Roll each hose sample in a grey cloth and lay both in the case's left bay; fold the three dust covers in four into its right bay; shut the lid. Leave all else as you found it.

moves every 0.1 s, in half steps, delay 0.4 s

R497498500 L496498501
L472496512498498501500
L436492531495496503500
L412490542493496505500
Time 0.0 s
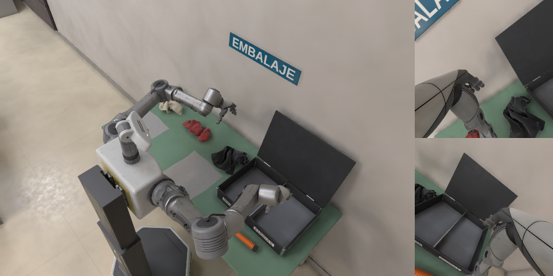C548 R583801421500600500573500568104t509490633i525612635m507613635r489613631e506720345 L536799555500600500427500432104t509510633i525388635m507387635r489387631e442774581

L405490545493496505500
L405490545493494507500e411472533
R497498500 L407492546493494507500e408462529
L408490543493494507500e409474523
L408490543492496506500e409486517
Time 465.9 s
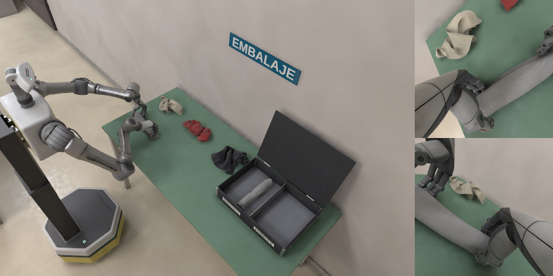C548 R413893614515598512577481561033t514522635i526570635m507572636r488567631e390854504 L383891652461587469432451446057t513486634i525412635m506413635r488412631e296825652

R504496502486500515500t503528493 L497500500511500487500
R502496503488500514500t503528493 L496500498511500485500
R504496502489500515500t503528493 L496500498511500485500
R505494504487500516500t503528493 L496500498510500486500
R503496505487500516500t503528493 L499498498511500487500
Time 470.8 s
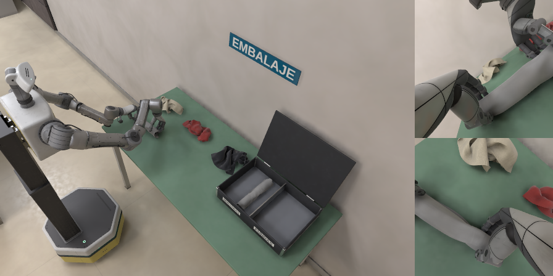C548 R416892617453579461562561550044t514522634i525581635m507582635r488580632e397832539 L383894652532591527431542442033t514476634i526427636m507428636r488436631e263851644

R498496497507500493500t499497500i500503500m500503500r500505500 L504496502487500516500t503474493
R498496497510500490500t499495500i500505500m500505500e507506475 L504498502487500516500t503474493
R498496497512500486500i500504500m500504500 L505496504487500516500t503474493
R498498497511500485500 L505496504485500518500t503474493
R498498497512500486500 L505496504485500518500t503474493
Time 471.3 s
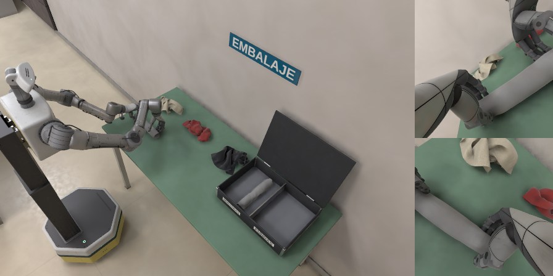C548 R416891617456581463562558552058t513514634i525588635m507588635r488588632e398833536 L384893653520596517426527438033t514476634i526427636m507427636r488436631e268846649

R499498498512500486500 L504496502487500516500t503474493e531472512
R499500498512500486500 L504496502487500516500t503474493
R498500497512500486500 L505496504487500516500t503474493
R498500497512500486500 L505496504486500515500t503474493
R496500498510500486500 L505494504487500516500t503474493
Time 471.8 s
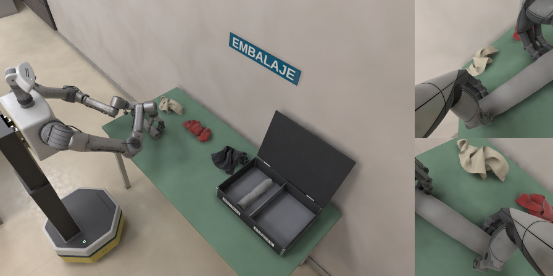C548 R416891617467590473569543558065t512510634i525591635m507591635r488592632e399837528 L385893654505600504423506436033t514476634i526427636m507427636r488436631e275839652

R497500500511500485500 L505494504487500516500t503474494
R499500498512500486500 L505496504487500516500t503474494
R498500497512500486500 L505496504486500515500t503474493
R498500497512500486500 L505496504487500516500t503474493
R497500500512500486500 L505496504487500516500t503474493
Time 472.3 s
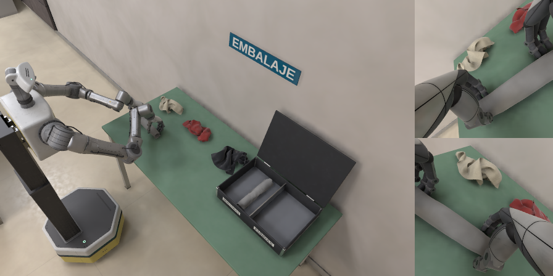C548 R416892617480597483574526562065t512510634i525591635m507591635r488592632e398841521 L386893654489599491424486437033t514476634i526427636m507427636r488436631e283833654

R497502500512500486500 L505496504487500516500t503474493
R498500497511500485500 L503496505489500515500t503474493
R498500497511500485500 L504496502489500515500t503474493
R496502498512500486500 L502498503487500516500t503474493
R497502500512500486500 L505496504486500515500t503474493
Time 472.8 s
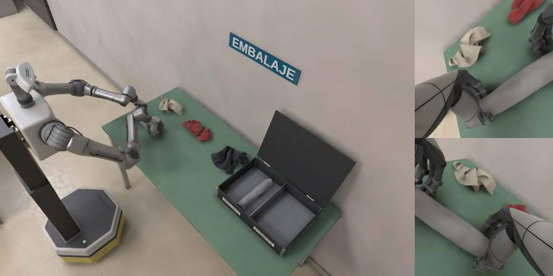C548 R417892618493600495576509564065t512510634i525591635m507591635r488592632e396845515 L387892655474594478428466440033t514476635i526427636m507427636r488436631e292828653

R499502498512500486500 L503498505487500516500t503474493
R499500498512500486500 L502498503487500516500t503474493
R496502498511500485500 L502498503489500515500t503474493
R496502498511500485500 L503500505488500514500t503474493
R496502498509500489500 L501498502491500511500t503474493
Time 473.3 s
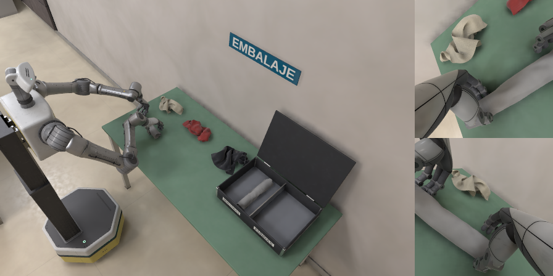C548 R417893618507600506576491564065t512510634i525591635m507591635r488592632e393850509 L388892656460585467434448445033t514476635i526428636m507427636r488436631e303823648

Re500500497 L499496498496500505500t503474493
Lt503474493
Lt503474493
Lt503475493
Lt503475493
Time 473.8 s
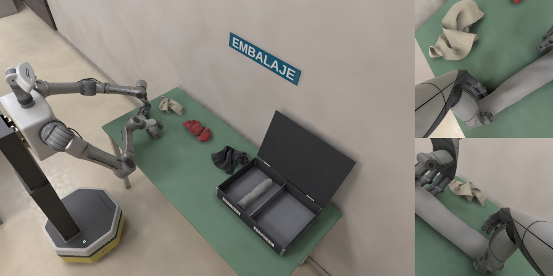C548 R418894618517597514575478563065t512510634i525591635m507591635r488592632e390853506 L389892656450576459441435451032t514476634i526428636m507428636r488436631e315817641

Lt503475493
Lt503475493
Lt503475493
Lt503475493
Lt503475493
Lt503475493
Rt500498500i500502500m500502500r500502500 Lt502475494
Rt500497500i500503500m500503500r500503500 L494494499502500499500t501482496i498509497m500504498r500495500
L494492499502500496500t500496499i499497499m500495499r500488500
R496496498 L494492499502500496500t499506499i499489499m500489499r500482500
R496494498t500499500i500502500m500502500r500502500 L494490499502500496500t500497500i499500500m500500499r500494500
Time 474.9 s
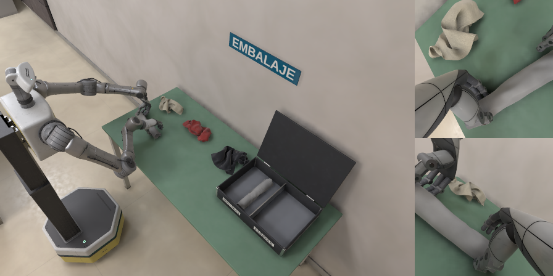C548 R418894618517598514575478563066t512510634i525592635m507592635r488592632e391853506 L389892657451577459441436451032t514476634i526428636m507427636r488436631e314817641

R498486497500500503500 L500484503504500495500t500501500i499499500m499500500r500496500
R499476498496500505500 L506478505507500493500t500502500i500498500m500499500r500497500
R499470498495500506500 L510474507507500490500t499508500i500492500m500492500r500492500
R498470501495500506500t500498500i500501500m500501500r500501500 L507472510507500490500t500501500i500499500m500499500r500499500e492488516
R495470503495500506500 L492460513511500487500t500502500i500499500m500499500r500499500
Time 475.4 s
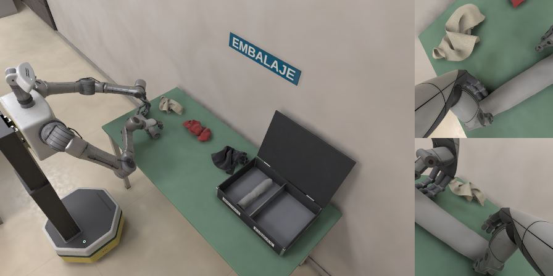C548 R417892618516598514575478563072t511507634i525595635m507595635r488596632e391852506 L389890657453580461439439449036t514475634i525423636m506423635r488423631e310818645

R491468509495500506500 L478446513513500484500t499503500i500497500m500497500r500497500
R490468510496500505500 L469440515513500481500t499508500i500492500m500492500r500492500
R488470511495500503500 L464440515513500481500
R485482518495500503500 L448450517513496484500
R480492527 L431462520511494487500
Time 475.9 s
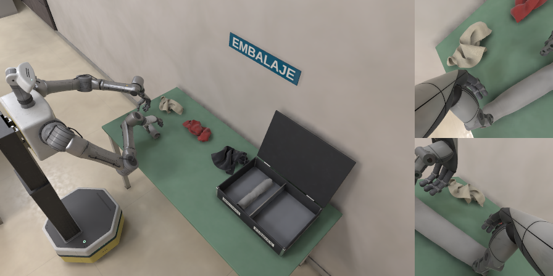C548 R417885618510599509576486564075t511505634i525596635m507596635r488597632e394849509 L390881661463588470432453444046t514480634i525418636m506418635r488418632e301817654

R475496530498500501500e495494538 L422466521510494490500
R473496531498500501500e495492538 L419466521509496491500
R475498530500500503500 L418464519509496491500
R475498530500500503500 L418466519510494490500e412488525
R476496529498500501500 L421466519509494489500
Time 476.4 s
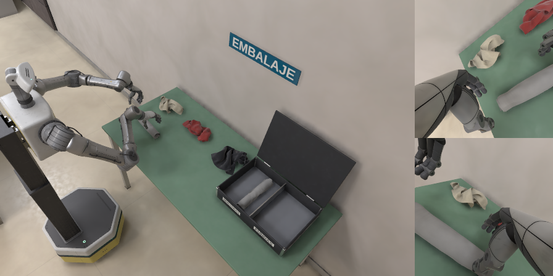C548 R412881624507600506576491564075t511505634i525596635m507596635r488597632e394847517 L375868667478596481429471436059t512487634i525412636m506411635r488411632e278818665

R476498529498500501500 L421466519507494490500
R475498530500500503500 L421466519509494491500
R477496526500500503500 L427468518509496491500
R486498515 L453480509507498495500
hold
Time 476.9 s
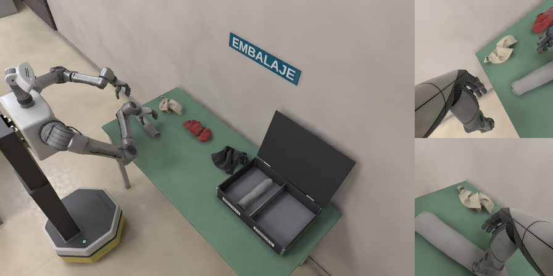C548 R405881633505600504576493564075t511505634i525596635m507596635r488597632e391846526 L354859672490599489430485431059t512487634i525412636m506411635r488411632e252816671

R502498496500500500500
R502498496
hold
hold
R498496497
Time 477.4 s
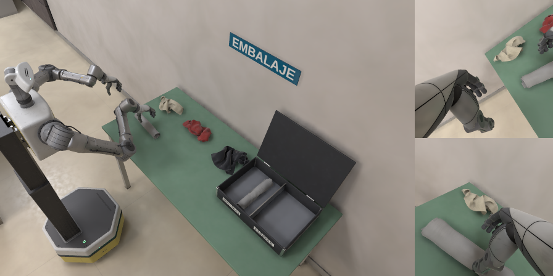C548 R402881637504600504577495564075t511505634i525596635m507596635r488597632e389846531 L344855675494600494430491429059t512487634i525412636m506411635r488411632e241813672

hold
hold
R497508492498502501500
R494518487497504502500
R494522487498504504500
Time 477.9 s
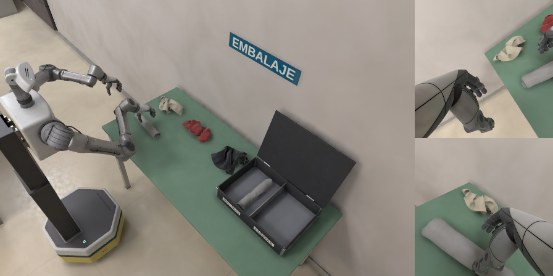C548 R402880637504600504577494564075t511505634i525596635m507596635r488597632e389846531 L344855675494600494431491429059t512487634i525412636m506411635r488411632e241813672

R496522488498502504500i500498500m500498500r500499500
R497524490t500499500i500499500m499500500r500498500
R498528494498500501500t500505500i500496500m500498500e498502501
R500530497t500499500i500499500m500499500
R500530497500500503500t500502500
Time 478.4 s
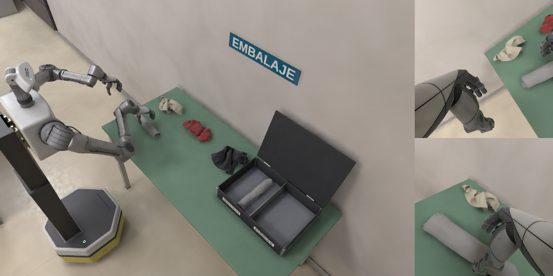C548 R401885635502600501578498562075t511505634i525596635m507596635r488597632e387848530 L344855675494600494430491429059t512487634i525412636m506411635r488411632e241813672

R498530497t500505500i500497500m500497500
R500526497t500501499i500501500m499500500
R500514497m500501500
hold
R499498498500500500500t500499500
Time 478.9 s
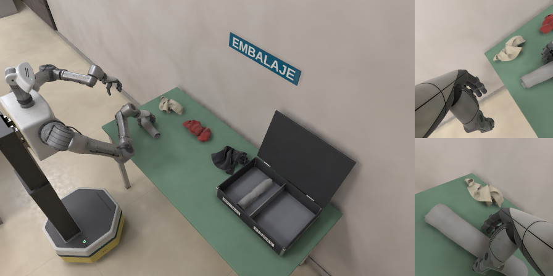C548 R401894634500600500578500562070t511507634i525594635m507594635r488595632e386850529 L344855675494600494431491429059t512487634i525412636m506411635r488411632e241813672

hold
hold
hold
R500498497
R502498496
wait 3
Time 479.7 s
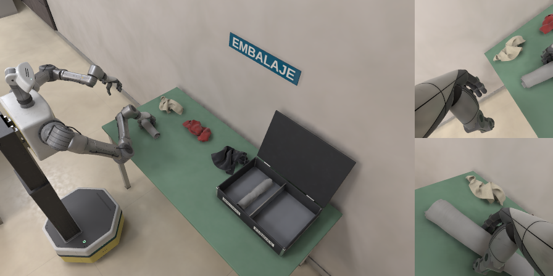C548 R401896634500600500578500562071t512507634i525595635m507595635r488595632e385850529 L344855675494600494431491429059t512487634i525412636m506411635r488411632e241813672

Rt501504500i500496500m500496500r500497500
Rt501508500i500493500m500493500r500493500
Rt502510500i500490500m500490500r500490500
Rt502511500i500489500m500489500r500489500
Rt502510500i500489500m500489500r500489500
Rt502510500i500488500m500489500r500489500
Rt501508500i500488500m500489500r500489500
